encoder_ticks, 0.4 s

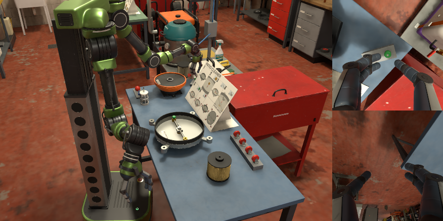R joints 64 8 113 -32 -93 -110, 256 -672 171, 22 -20 -96, 74 67 3, 75, tips 0 -46 145, 12 45 147, -12 46 146. L joints 34 29 69 -8 -62 -166, 588 581 84, -3 -4 -100, 68 73 -5, 29, tips 0 24 145, 12 -23 147, -12 -23 147. Torso joints 726. Base. Camera 383 -1490 1099, -1 84 -55, 100 0 -2
2775,2138,3339,1682,985,800,75,0,-46,145,12,45,147,-12,46,146,2439,2383,2830,1952,1346,162,29,0,24,145,12,-23,147,-12,-23,147,726,0,0,2048

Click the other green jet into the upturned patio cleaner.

2774,2138,3339,1681,985,800,75,0,-47,145,12,46,147,-12,46,146,2438,2385,2821,1950,1355,165,30,0,24,145,12,-23,147,-12,-23,146,726,0,0,2048
